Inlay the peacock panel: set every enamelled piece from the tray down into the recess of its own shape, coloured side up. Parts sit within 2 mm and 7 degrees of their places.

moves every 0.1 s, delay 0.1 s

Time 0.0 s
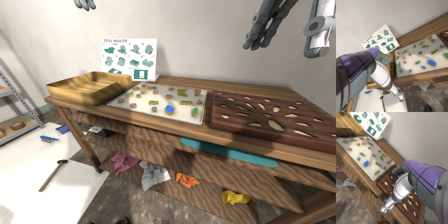C533 R538503300500600500502500600096t515488623i521606624m504606625r487607622e598498266 L451484327500600500498500400096t515512623i521394624m504394625r487393622e412493274 E502533

hold
Lm500502500
Li498500500m500519499r500511501
Li496500500m500544485r500542494
Li495500500m502555462r502563467
Lm502540457r503550448
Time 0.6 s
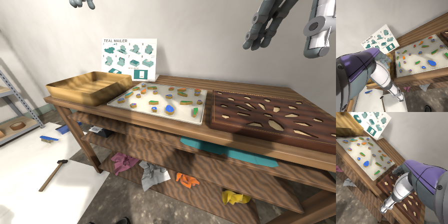C533 R538503300500600500502500600096t515488623i521606624m504606625r487607622e598498266 L451484327500600500498500400085t515512623i518395624m504429617r487424620e412493274 E502533

Li498500500m502517470r502522457
Lr501502478
Lm500501494r500500492
Lm500500495r500500496
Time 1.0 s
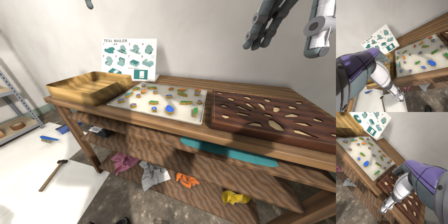C533 R538503300500600500502500600096t515488623i521606624m504606625r487607622e598498266 L451484327500600500498500400071t515512623i515395624m506457579r490460570e412493274 E502533

R500499500 L500498500
R500495499e500495499 L500495499e500495499
R500490499e500490498 L500490498e500490498
R500485499e500486497 L500485498e501486497
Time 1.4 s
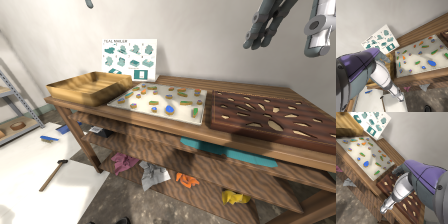C533 R538503301500600500502500600096t515488623i521606624m504606625r487607622e598499267 L451484327500600500498500400072t515512623i515394624m506457574r490460566e412493274 E502533

R500482499e499483497 L500482499e502483498
R500479499e499480497 L500479500e502480498
R500474499501500500500e498477497 L500474500501500500500e504476497
R500471499e496477498 L500472500e507475497
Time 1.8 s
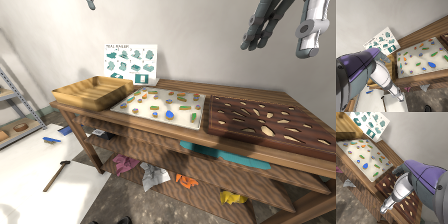C533 R538503303500600500502500600096t515488623i521606624m504606625r487607622e598501268 L451484329500600500498500400072t515512623i515394624m506457574r490460566e413495276 E502533

R500475500e496479498 L500475500e506477498
R499479501e498480498 L500479500e504480498
R500480501e499481498 L500480500e503481498
R500480500e499481498 L500479500e503480498
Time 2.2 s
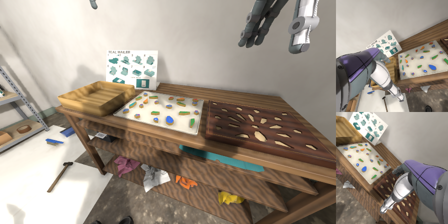C533 R538502306500600501502499600096t515488623i521606624m504606625r487607622e596501270 L451483332500600501498501400072t515512623i515394624m506457574r490460566e416495278 E502533

R500479500e499480497 L500479500e503479498
R500480500e499480497 L500480500e503480498
R500481500e499481498 L500481500e503481498
R500480500e498481498 L500480501e503480498
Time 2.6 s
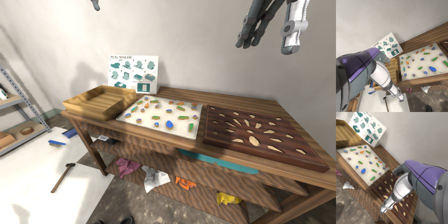C533 R538503308500600501502499600096t515488623i521606624m504606625r487607622e596502272 L451484335500600501498501400072t515512623i515394624m506457574r490460566e417495280 E502533

R500479500e498480498 L500479501e503479498
R500479500e498480498 L500479500e503480498
R500480501e499480498 L500480500e503480498
R500479501e498480498 L500479500e504479498
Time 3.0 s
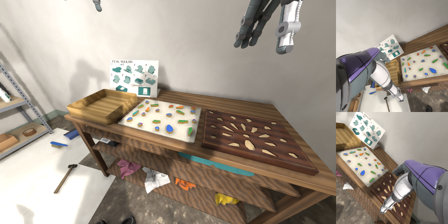C533 R538503311500600501502499600096t515488623i521606624m504606625r487607622e595503273 L451483337500600501498501400072t515512623i515394624m506457574r490460566e418496281 E502533

R500479500e498481498 L500480500e504481499
R500480500e498481498 L500480500e503481499
R500480500e499481498 L500480500e503480498
R500481500e499482498 L500481500e503481498
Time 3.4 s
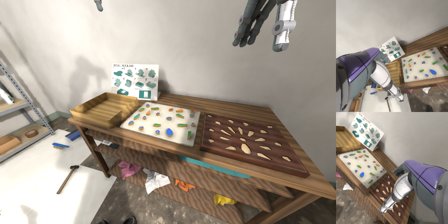C533 R538502312500600501502499600096t515488623i521606624m504606625r487607622e594502274 L451483339500600501498501400072t515512623i515394624m506457574r490460566e420495282 E502533

R500481500e498482499 L500481500e504482499
R500481500e499482499 L500480500e503481499
R500480500e499480498 L500480500e503480498
R500480500e499481498 L500481500e503481498
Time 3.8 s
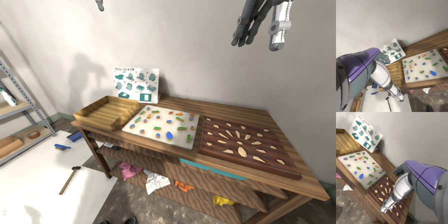C533 R538502314500600501502499600096t515488623i521606624m504606625r487607622e594503275 L451483341500600501498501400072t515512623i515394624m506457574r490460566e422496283 E502533

R500482500e499483499 L500482500e503482499
R500480500e499481499 L501480500e503480498
R500480500e499480498 L500480501e503480499
R500483501e500481497 L500483501e502482499
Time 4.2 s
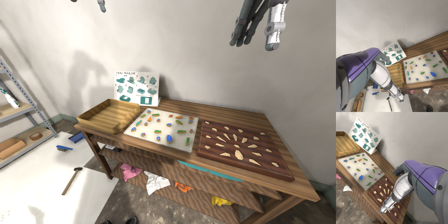C533 R538502316500600501502499600096t515488623i521606624m504606625r487607622e593503276 L451483342500600501498501400072t515512623i515394624m506457574r490460566e423495284 E502533

R500486501e501484497 L500487501e500485499
R500492501e500490499 L500492501e500490500
R500496501499500500500 L500496502499500500500e501495500
R500500501 L500500502e502499501
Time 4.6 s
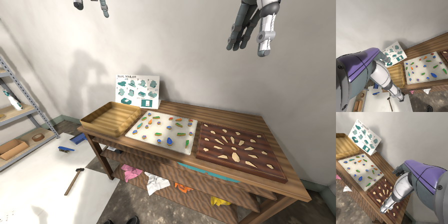C533 R538505319500600501502499600096t515488623i521606624m504606625r487607622e593505278 L451486345500600501498501400072t515512623i515394624m506457574r490460566e423497286 E502533

hold
hold
hold
L500499499
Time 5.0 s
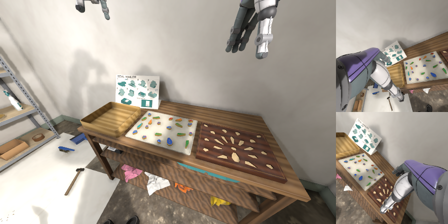C533 R538506320500600500502500600096t515488623i521606624m504606625r487607622e593505278 L451487346500600500498500400072t515512623i515394624m506457574r490460566e424498287 E502533

R502501499 L498503498t500495501i500505501
R504505499 L494511495t500489502i500510502e484509498
R508510498500501500500e512504491 L488522491t500488501i500512501e469515493
R512516496e518504485 L482535487t500487500i500513500e456522487
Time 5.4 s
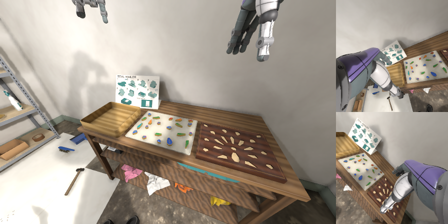C533 R539508320500600500502500600096t515488623i521606624m504606625r487607622e594506278 L450490345500600500498500400060t515504625i515402625m506457574r490460566e421500287 E502533

R516520495500502500500e522505480 L477544484500500500500t500490500i500511500e449524478
R519524495e525506476 L474551481t500489500i500512500e446526469
R520526494500502500500e524509476 L472555480t500495500i500505500e450531468
R520526494500502500500e521513479 L472555480t501482498i501517498m500500498r500499498e456535468
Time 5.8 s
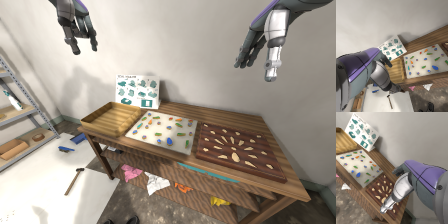C533 R547517318500600500504500600096t515488623i521606624m504606625r487607622e603508270 L440509338499600501498501400038t515491625i515418626m506457574r490460566e400509278 E502533

R520527495500502500500 L472556480t500498500i500502500m500499500r500499500
R521526495500502500500 L473556480t500499500i500502500m500500501
R520525494500502500500 L474553480i499494501m500500501r500500501
R520526494500502500500 L472555480
